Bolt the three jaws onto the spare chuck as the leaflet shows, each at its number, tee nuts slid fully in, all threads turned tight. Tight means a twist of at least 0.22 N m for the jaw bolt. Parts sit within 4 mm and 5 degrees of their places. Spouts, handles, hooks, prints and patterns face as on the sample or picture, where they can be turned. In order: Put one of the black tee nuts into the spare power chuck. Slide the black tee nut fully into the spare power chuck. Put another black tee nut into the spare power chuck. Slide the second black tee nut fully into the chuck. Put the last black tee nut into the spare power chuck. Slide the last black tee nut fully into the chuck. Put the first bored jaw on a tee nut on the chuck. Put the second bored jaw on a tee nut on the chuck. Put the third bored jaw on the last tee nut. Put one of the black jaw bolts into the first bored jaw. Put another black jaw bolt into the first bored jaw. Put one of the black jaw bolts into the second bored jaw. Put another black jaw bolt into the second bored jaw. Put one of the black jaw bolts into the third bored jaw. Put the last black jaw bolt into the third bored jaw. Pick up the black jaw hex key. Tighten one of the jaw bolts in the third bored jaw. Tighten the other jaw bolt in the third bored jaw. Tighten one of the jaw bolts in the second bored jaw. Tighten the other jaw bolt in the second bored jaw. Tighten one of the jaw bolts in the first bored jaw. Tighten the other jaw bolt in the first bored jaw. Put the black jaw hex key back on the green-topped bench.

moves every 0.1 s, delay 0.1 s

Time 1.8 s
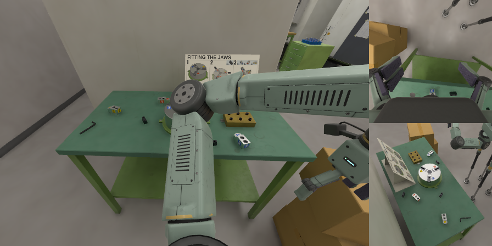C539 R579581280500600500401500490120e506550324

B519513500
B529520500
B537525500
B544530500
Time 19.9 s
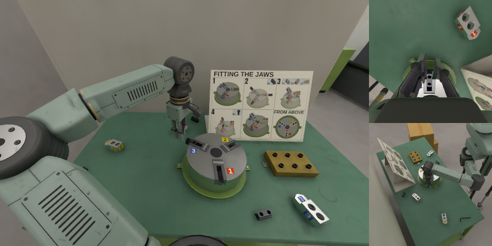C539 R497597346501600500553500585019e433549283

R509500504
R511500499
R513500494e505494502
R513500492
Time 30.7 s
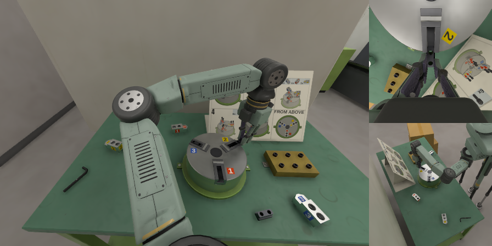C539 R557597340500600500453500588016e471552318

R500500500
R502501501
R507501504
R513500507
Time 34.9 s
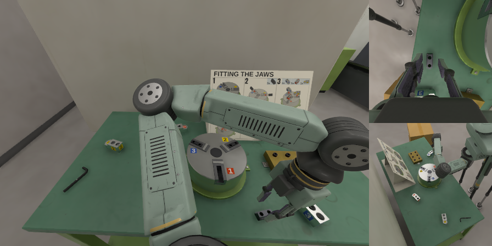C539 R558606283486599497478500598036e484548321

hold
hold
R500504500
R500509499500501500500
R500516498
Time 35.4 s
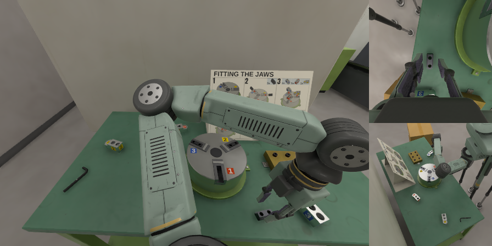C539 R558608283486599497478500598036e484549321

R500521498500501499500
R500518499
R500512500500501500464
R500507500
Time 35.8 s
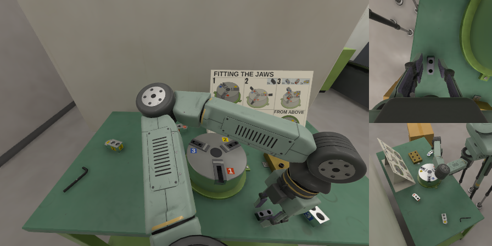C539 R558615282486599497479500598036e484551322

hold
R500501500
hold
hold
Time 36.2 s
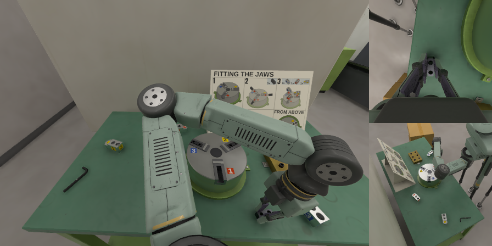C539 R558616282486599497480500598014e485552323

R500495500
R499488500500499500500
R496478496500496499500
R492471490500492499500
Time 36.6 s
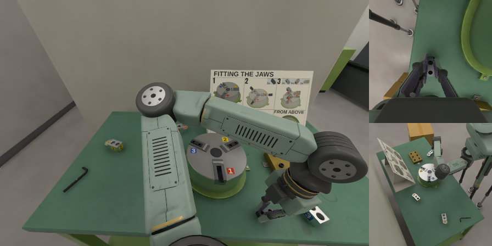C539 R557611282487599497478500597014e483550321

R483470482500485499500e485493492
R476473478501477499500e479499493
R470479479500469499500e466495485
R466484483500464500500
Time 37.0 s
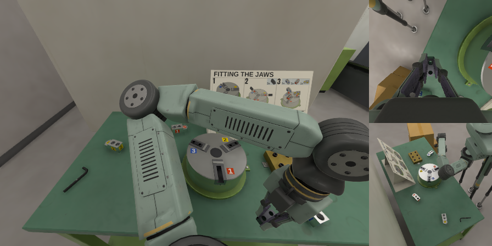C539 R548600273491599495448500586014e473547317

R466490493499461500500
R469495504499461500500
R472498517498461500500
R476499526498463501500
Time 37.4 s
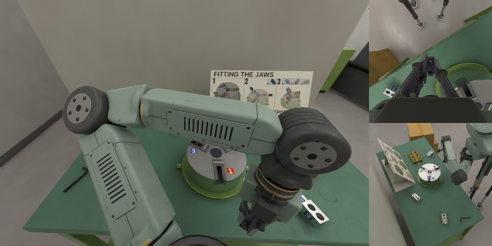C539 R535597275496599490410501544014e450546302

R481500531498469501500
R486500530499476501500
R491500525500483501500
R495500516500490501500
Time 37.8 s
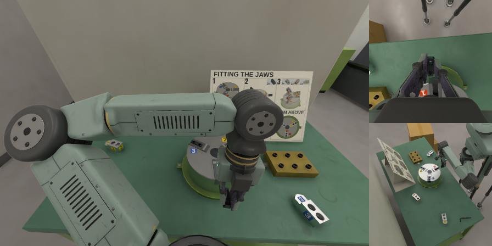C539 R528597287500599486400501508014e439548291

R498500508501495501500
Re500502501
hold
hold
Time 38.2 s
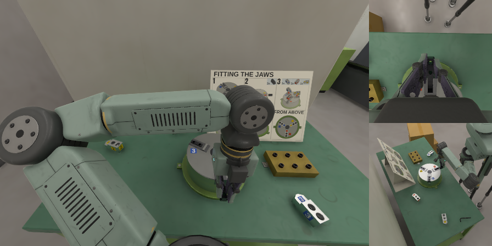C539 R528597289500599487400500503014e438548291

hold
R500499502
R500499504499501500500
R500499505
R501499505
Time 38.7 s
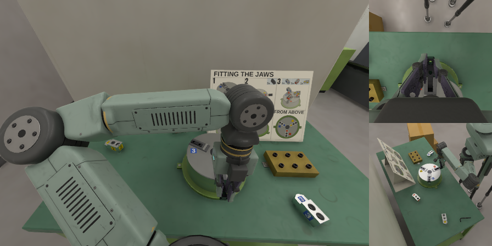C539 R528597290499599486400500504014e439548291

R500500504
R500501503
R500501504
R500500505
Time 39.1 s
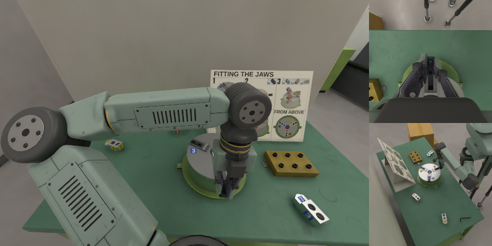C539 R528597291499599486400500504014e439549292

R500499505
R500499504
hold
hold
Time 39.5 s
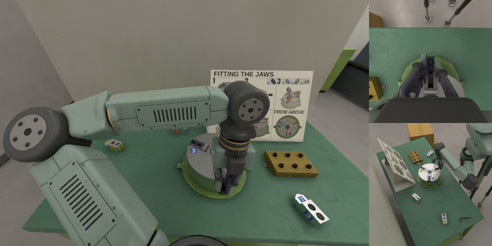C539 R528597293499599485400500504014e439549292

hold
R500500500500500500510
R500500500500500500505
hold
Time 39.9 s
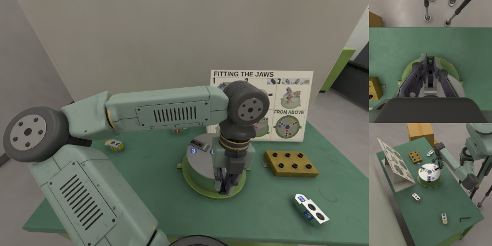C539 R528597293499599486400500504017e439549292

hold
R500500497
R500500492
R500500485
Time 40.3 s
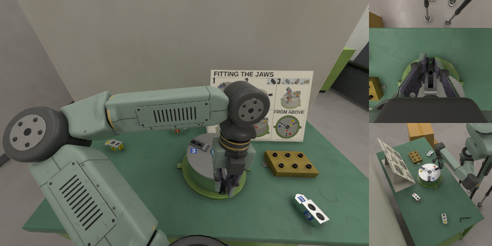C539 R528597292499599486400500504019e439549292

R499500479
R498500478
R497500485
R494499493
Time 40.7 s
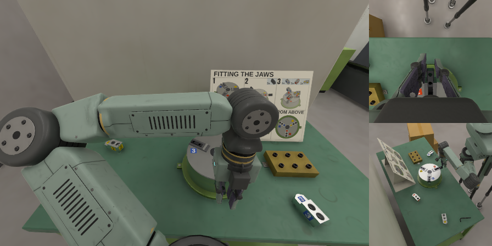C539 R527597284499599486400500504019e438548290

R490499499
R491500507
R495500515
R499500520
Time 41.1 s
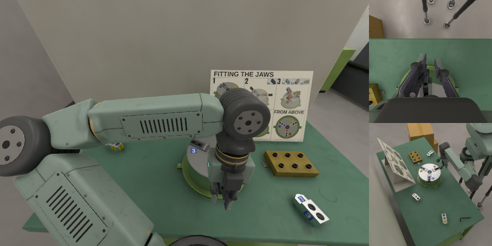C539 R524597286500599485400500504019e435550288

R500501522
R500501519
R500500513
R501500508
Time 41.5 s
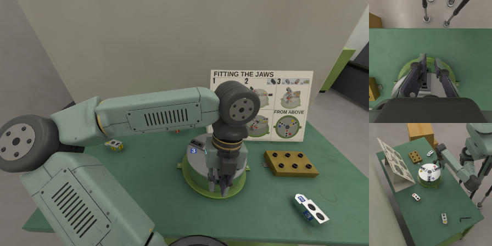C539 R524597294499599485400500504019e436551289

hold
hold
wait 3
R500500496
R500499491
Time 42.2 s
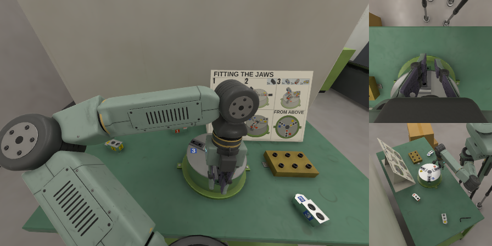C539 R524597294499599485400500504019e436551289

R500494491
R500488497
R498484504500502499500
R496484511500505499500
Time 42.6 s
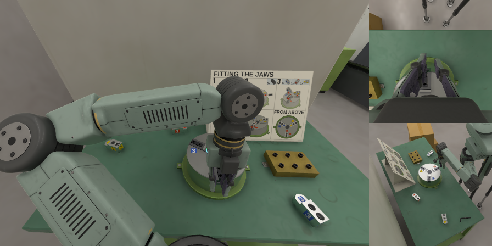C539 R523592292500599486400501505019e436550288

R492488521501509499500
R490495532502513498500
R486499542502518498500e498509503
R484500548502521498537e498496495
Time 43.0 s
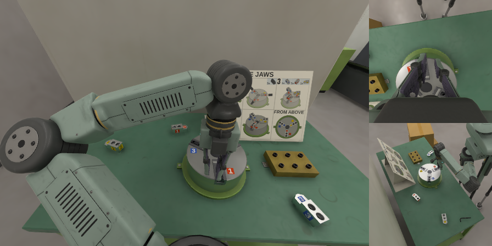C539 R519589305500599488403503524019e435554290

R482500551502522498500e499492494
R482500553503523498500e501497500
R481500555504524498500e503498503
R482500554504524498500e505498506
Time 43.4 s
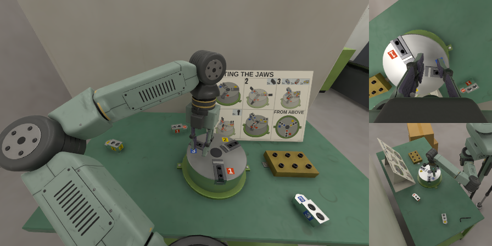C539 R511589328500600490416505555040e436552290

R482500553503523498500e507501510
R482501554503523499500e509497510
R482504553504523499500e510500512
R482507553504523499500
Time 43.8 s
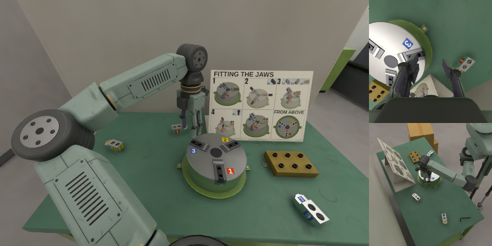C539 R505590347500600493436505577056e439552293

R482517553504523499500e510511517
R483526550504522500500e510505513
R485529543504519500500e508508512
R488528535503515500500
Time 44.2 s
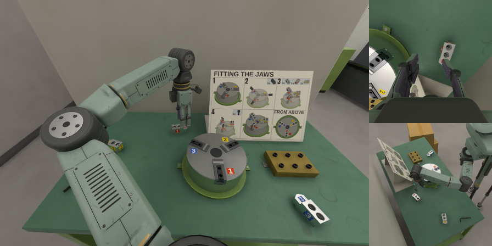C539 R497597369500600497465503594056e443555300

R493521524502510500500
R496513515502506500500
R498505507502503500500
hold
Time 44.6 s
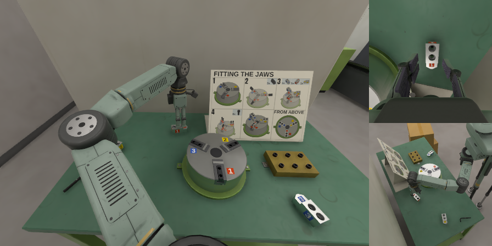C539 R494605378500600499478501597056e445560305

hold
hold
hold
R500503500
R500507501
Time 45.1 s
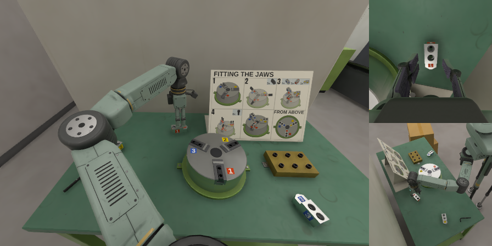C539 R494606379500600500478500598056e445561304

R500513501
R501517501
R500519501
R500519500
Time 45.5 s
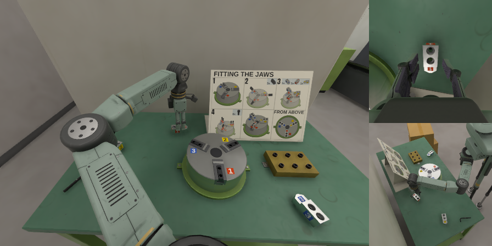C539 R494612379500600500478500598056e444564305

R500514500
R500509500500500500460
R500505500501500500460
R500503500500500500460
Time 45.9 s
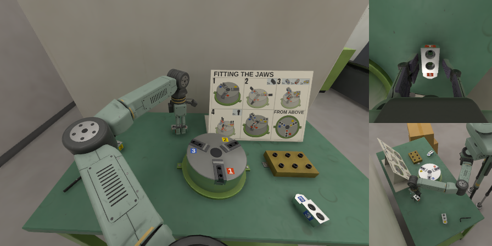C539 R494617379500600500478500598054e444566305

R500501500500500500460
R500501500500500500460
R500500500500500500464
hold
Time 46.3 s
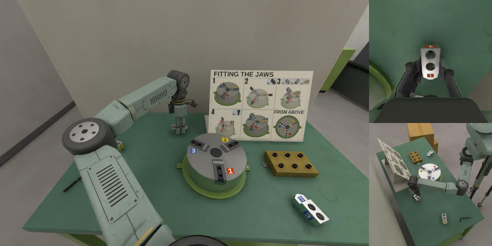C539 R494617379500600500478500598035e444566305

hold
R500494500
R500487499
R502474496500498500500
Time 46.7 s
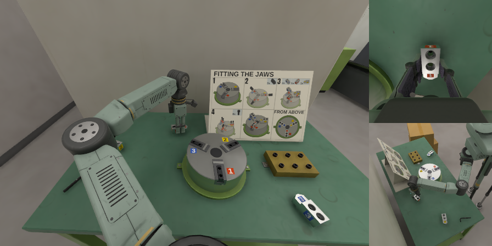C539 R494615379500600500478500598035e444565304

R505464490500494500500
R510458480500489500500
R514458470500485500500
R518463460500480500500
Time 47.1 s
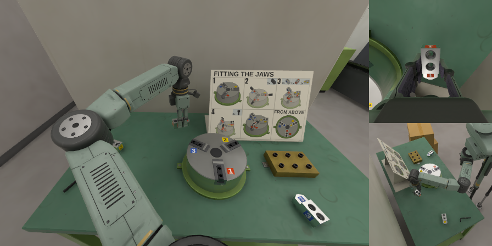C539 R497602373500600500466500594035e444559302

R522467454500475500500
R524474451499474500500
R525479450499474500500
R525485449499473500500
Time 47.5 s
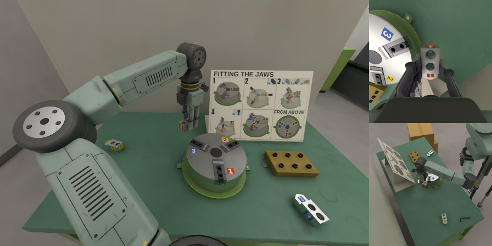C539 R508588351500600500432499573035e441545292

R524490449499473500500e496491488
R524495450499473500500e494505497
R524499451500473500500e496503498
R524502451499474500500e499500499
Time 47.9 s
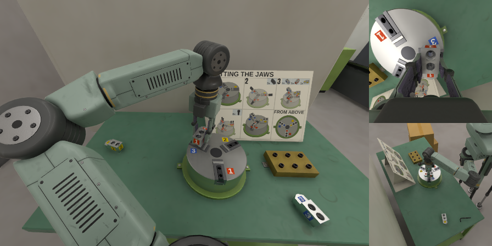C539 R517586332499600500411499546035e440543289

R523504452499475499500e501500501
R519505460499479499500e502506507
R516506467499482500500e503504508
R511505478499488500500
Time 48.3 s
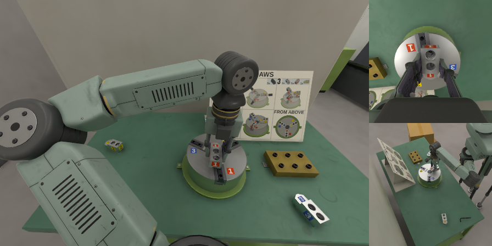C539 R526589312499600500401499510035e440544290

R507502487500493499500
R503500494500496499500
hold
hold
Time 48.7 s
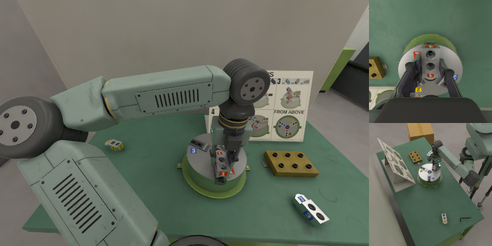C539 R528590308500600500400500503035e441543290

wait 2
R500499500
R500501500
R500503500
R500504500
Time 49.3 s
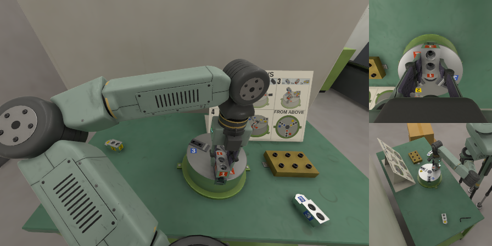C539 R528590308500600500400500503035e441543290

R500505500
R500504500
R500502500
R500501500
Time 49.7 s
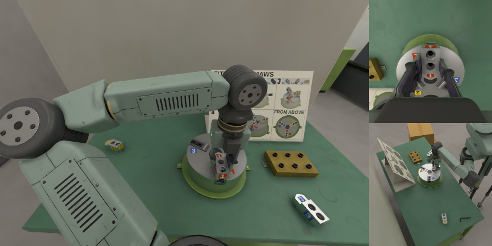C539 R528593308500600500400500503035e440544290

hold
hold
R500501500500500501511
hold
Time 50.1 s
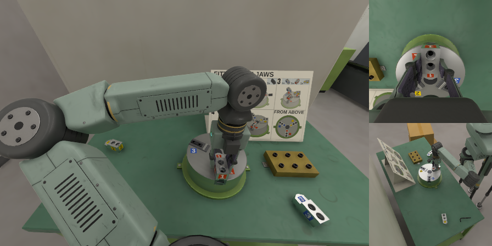C539 R528593308500600500400500503035e441544290

hold
hold
hold
hold
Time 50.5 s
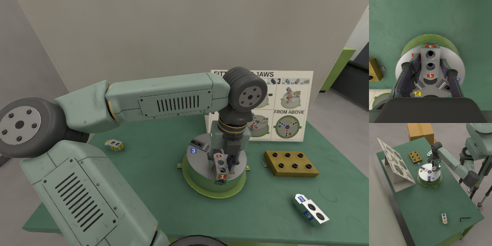C539 R528594308499600500400499503046e441543290

R500495500
R500490500
R500484500
R499481500500501500500
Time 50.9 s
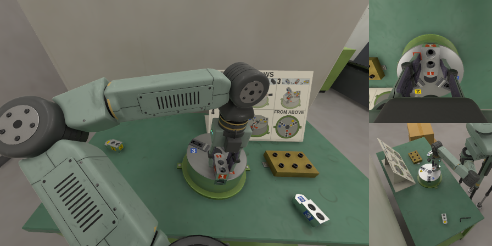C539 R528590308500600500400500503046e441542290

R495482502500503500500
R488487504500506500500
R477492509500511500500
R466496514500517500500
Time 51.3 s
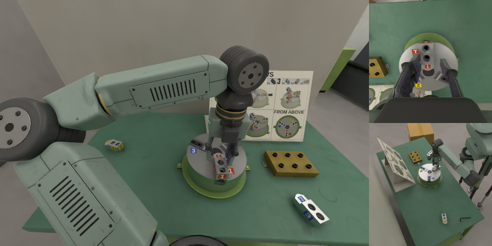C539 R525584310500600500401500510046e440542289

R455499518499523500500e476525483
R447501521499527500510e474510464
R444500522500528500500e477500456
R442500522501529501500e481500459
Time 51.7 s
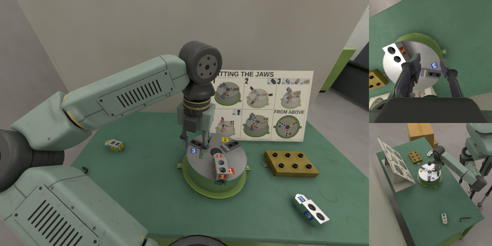C539 R505584318501600499410501543047e430551280

R442502523501529501500e486501465
R443505523500529501500e490499470
R443507523500530501500e492499474
R443509522500529500500e493502479
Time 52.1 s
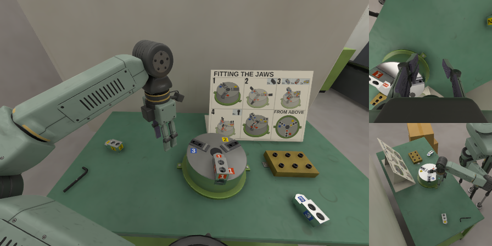C539 R480585327500600499436501577056e423552265

R443513523501529500500e495502483
R442516523501529501500e495507489
R443519523501529501500e497505494
R442522523501530501500e497508498
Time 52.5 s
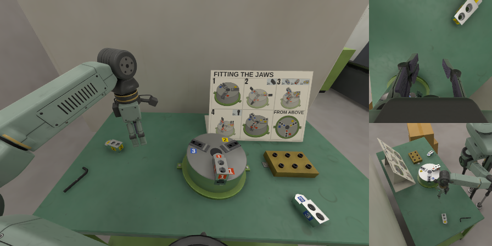C539 R453592338501600499479501598056e420555257

R444523523501529501500e497513504
R448524522501527501500e499508506
R455522519501523501500e500504506
R462517515501519501500
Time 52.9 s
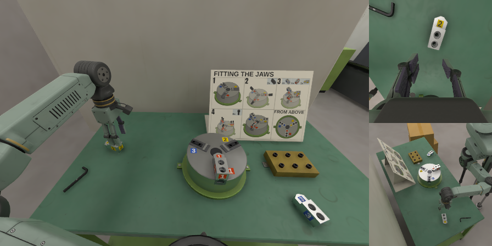C539 R433601346501600499515501599056e420558259

R475512511501513501500
R485508508500508501500
R493504504
hold
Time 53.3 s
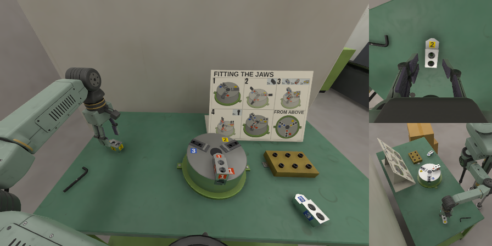C539 R423605350500600499532501595056e419561261

hold
hold
hold
R500502501501501500500
R500506502501502500500
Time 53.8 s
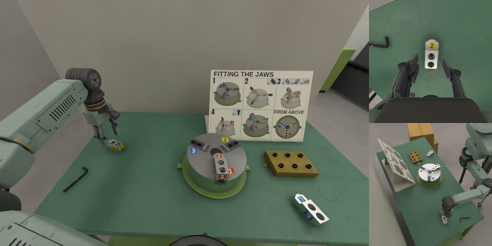C539 R423606350500600499532501595056e419561262

R499512502501502500500
R498517502501503500500
R498520501
R500519500
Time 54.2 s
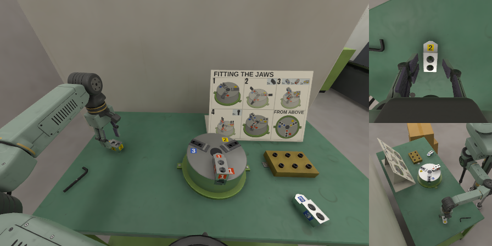C539 R422611351500600501536499593056e418565261

R500514500
R500509500500500500460
R500505500500500500460
R500503500500500500460
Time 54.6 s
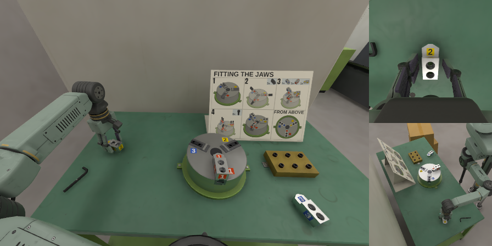C539 R422617351500600501536499593054e418567261

R500502500500500500460
R500501500500500500460
R500500500500500500464
hold
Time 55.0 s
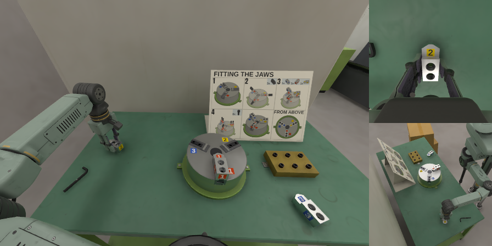C539 R422617351500600501536499593035e418567261

hold
hold
hold
R500495501
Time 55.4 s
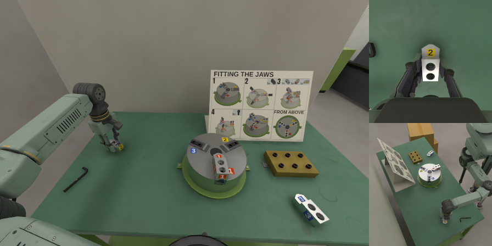C539 R422617351500600501536499593035e418567261

R501488500
R506476499500499500500
R512467498500498500500
R524462497500496500500
